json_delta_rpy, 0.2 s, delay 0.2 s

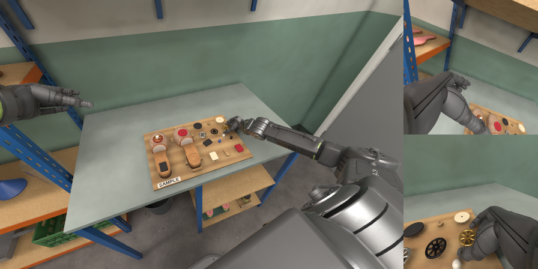R 555 -409 24, 48 51 -72, 73 -68 0, 29, tips 12 11 105, 13 68 105, 5 36 63, -8 34 55, -18 33 50. L 515 53 359, 19 -82 -55, -92 -34 18, 81, tips 13 10 103, 18 -89 104, 3 -89 105, -11 -90 102, -24 -88 86. Camera 124 -39 562, 60 -33 -73, -48 -88 0

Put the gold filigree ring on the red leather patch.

{"right": {"grip": 0.24, "thumb": {"thumb_x": 0.1, "thumb_y": 2.9, "thumb_z": 0.0}, "index": {"index_x": 0.0, "index_y": -2.2, "index_z": 0.1}}}
